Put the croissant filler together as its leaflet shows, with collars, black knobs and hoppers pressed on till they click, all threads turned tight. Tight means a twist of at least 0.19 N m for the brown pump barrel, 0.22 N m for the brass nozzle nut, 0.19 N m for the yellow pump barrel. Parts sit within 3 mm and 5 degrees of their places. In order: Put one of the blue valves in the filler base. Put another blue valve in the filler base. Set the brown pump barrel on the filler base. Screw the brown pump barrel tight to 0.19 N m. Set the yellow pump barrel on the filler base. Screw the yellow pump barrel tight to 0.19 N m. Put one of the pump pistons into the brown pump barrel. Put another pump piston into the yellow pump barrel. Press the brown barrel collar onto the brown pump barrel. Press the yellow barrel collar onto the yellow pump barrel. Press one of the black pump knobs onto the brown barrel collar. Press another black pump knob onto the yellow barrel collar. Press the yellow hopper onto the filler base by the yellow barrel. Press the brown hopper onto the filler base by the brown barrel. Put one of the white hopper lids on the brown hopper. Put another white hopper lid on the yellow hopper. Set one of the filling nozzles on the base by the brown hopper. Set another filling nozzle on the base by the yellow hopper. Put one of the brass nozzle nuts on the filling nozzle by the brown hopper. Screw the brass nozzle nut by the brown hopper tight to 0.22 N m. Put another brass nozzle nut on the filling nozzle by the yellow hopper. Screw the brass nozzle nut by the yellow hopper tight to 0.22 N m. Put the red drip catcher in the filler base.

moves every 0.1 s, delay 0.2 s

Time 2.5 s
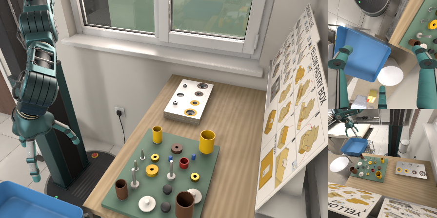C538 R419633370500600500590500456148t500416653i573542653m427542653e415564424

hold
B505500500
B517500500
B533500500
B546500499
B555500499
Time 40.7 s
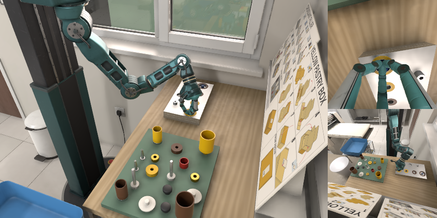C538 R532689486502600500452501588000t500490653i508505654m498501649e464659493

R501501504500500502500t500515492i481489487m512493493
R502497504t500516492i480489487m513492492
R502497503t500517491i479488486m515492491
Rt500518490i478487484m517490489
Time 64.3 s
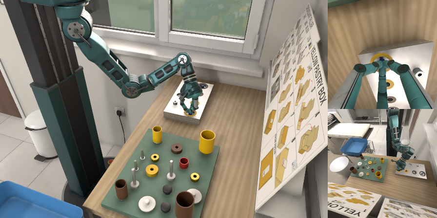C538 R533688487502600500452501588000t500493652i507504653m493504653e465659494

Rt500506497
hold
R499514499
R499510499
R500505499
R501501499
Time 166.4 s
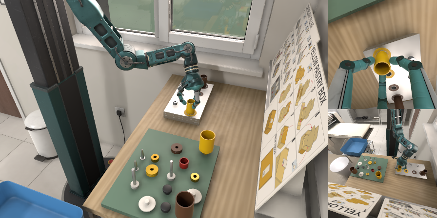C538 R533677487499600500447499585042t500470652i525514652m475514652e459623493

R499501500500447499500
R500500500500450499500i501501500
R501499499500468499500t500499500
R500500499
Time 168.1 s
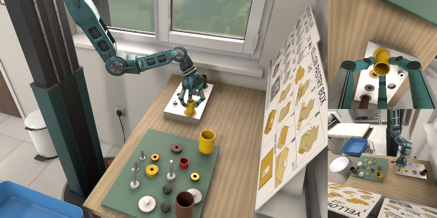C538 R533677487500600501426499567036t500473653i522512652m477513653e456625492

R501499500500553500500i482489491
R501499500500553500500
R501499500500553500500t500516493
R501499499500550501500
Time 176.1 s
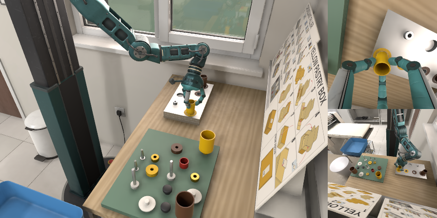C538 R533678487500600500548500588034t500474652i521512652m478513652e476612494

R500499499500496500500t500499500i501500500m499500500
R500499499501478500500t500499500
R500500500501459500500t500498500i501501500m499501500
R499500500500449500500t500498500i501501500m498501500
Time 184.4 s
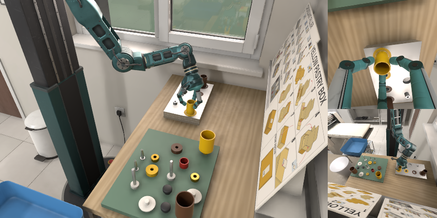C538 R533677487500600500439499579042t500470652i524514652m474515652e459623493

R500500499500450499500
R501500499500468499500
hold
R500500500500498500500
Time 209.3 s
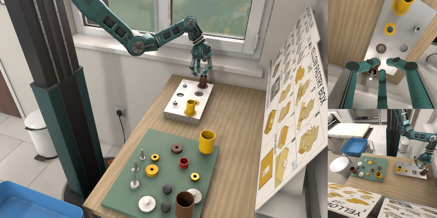C538 R543660522501600500412501548024t500479653i517510652m482510652e468616506

R475502449499509501500
R474502448499509501500
R474501448499509500500
R474502448500510500500
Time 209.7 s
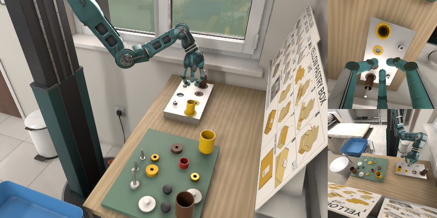C538 R533661501500600500420500559024t500479653i517510652m482510652e457624496

R475502449500510500500
R475502449499509501500
R475501449499509501500
R475501449499509501500
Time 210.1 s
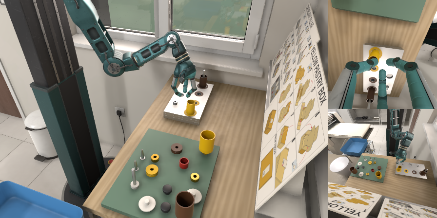C538 R522662479500600500429500570024t500479653i517510652m482510652e447628489

R474501449500509500500
R474501449500509500500
R474502449499510500500
R475502449499510500500
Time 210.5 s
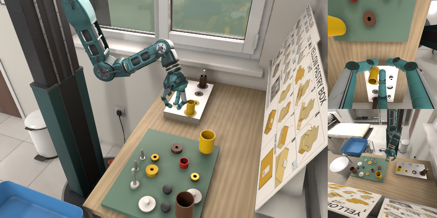C538 R512662461500600501437499578024t500479653i517510652m482510652e442630485

R475501449499509500500
R475501449499509501500
R475501449499509501500
R475501449500510500500
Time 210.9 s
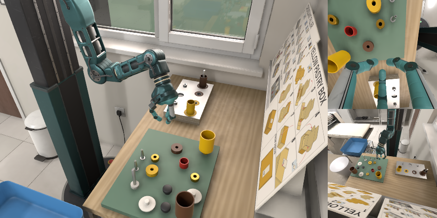C538 R500663437500600500450500586024t500479653i517510652m482510652e437630479

R475501449499510500500
R474501449499509500500
R474502449499509500500
R475501449499509500500
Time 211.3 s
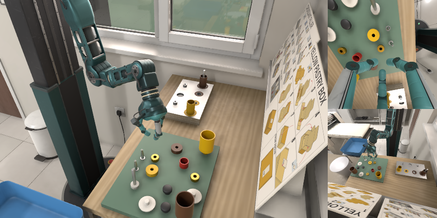C538 R490663418500600500461500592024t500479653i517510652m482510652e437630475

R475501450499509501500
R476503452500509501500
R479506457500508500500
R487511473499505500500
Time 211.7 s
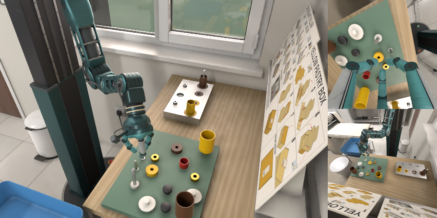C538 R479664397500600500473500596024t500479653i517510652m482510652e438628466

R494514489
R499511499
R500504501
hold
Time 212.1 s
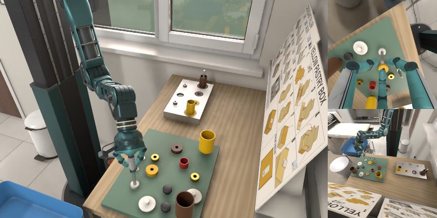C538 R474669387500600500479500598024t500479653i517510652m482510652e438626459

hold
R501504500
R502508500
R501511501
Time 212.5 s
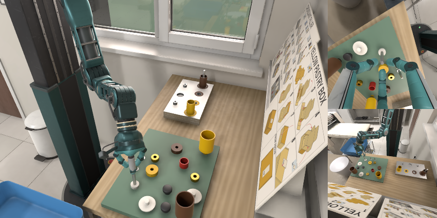C538 R474669387500600500479500598024t500479653i517510652m482510652e438626460

R500512501
R500511500
R500507500
R500504500
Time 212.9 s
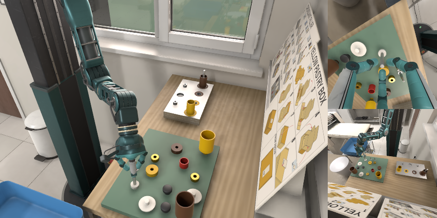C538 R475674387500600500479500598024t500479653i517510652m482510652e437626460

hold
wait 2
Rt500505500i496498500m504498500
hold
Rt500505500m504498500
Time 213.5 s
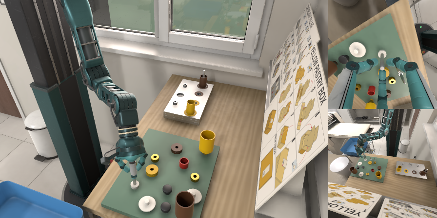C538 R475675387500600500479500598024t500479653i517510652m482510652e437626461

Rt500505500i496498500m504498500
Rt500505500i496498500m504498500
Rt500505500i496498500m504498500
Rt500505500i496498500m505497500
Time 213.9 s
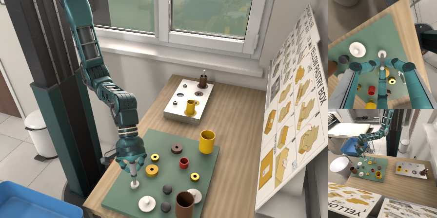C538 R475675387500600500479500598013t500486653i513507652m487508653e437626461

R500498500t500503498i496498498m504498498
R500493500t500509495i488493493m512493493
R502485503t500515491i481489487m519489487
R508477512t500516491i480489486m520489486
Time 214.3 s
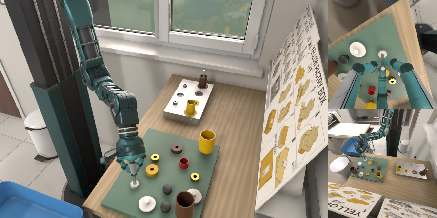C538 R475675387500600500479500598009t500488653i511506653m489507653e437626461

R514473524
R521475536i481489487
R525480545501499500500
R527486549
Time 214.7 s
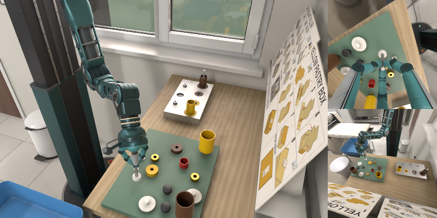C538 R478667392500600500479500598006t500490652i510506652m490506652e438627462

R528488549500499500500
R529490549500499500500
R529491549501499500500
R529492550501499500500
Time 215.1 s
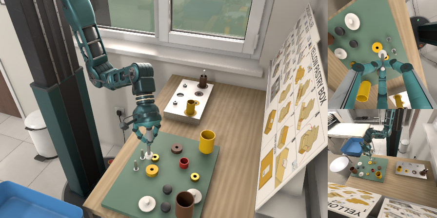C538 R490659414500600499478501597006t500490652i510506652m490506652e441628472

R528492550501499500500
R528492549501499500500
R529491549501499500500
R529491549
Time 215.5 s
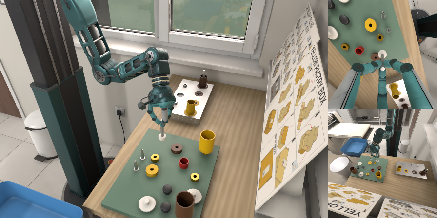C538 R502656435500600499476500597006t500490652i510506652m490506652e446628477

R528492549501498500500
R529491550
R528491550
R528492550500499500500
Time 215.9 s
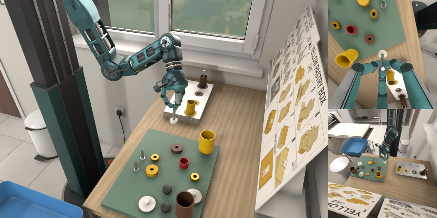C538 R515652455500600500474500597006t500490652i510506652m490506652e454625483

R528493549
R528495547501499500500
R525499542501499500500
R516505529
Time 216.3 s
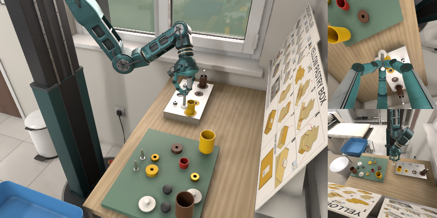C538 R525649473500600499473501596006t500490652i510506652m490506652e462622489

R508509515
R503507505
hold
hold
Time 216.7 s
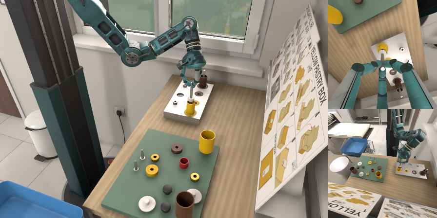C538 R533651486499600500473500596006t500490652i510506652m490506652e468618494

hold
R499503500
R499505500
R499506500
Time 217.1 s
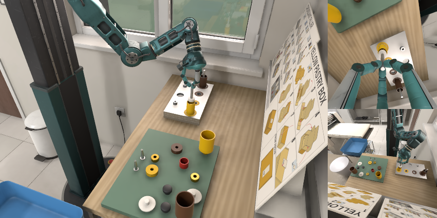C538 R533652487500600500473500596006t500490652i510506652m490506652e468618494

R499507499
R500510499
R500513500
R499517500
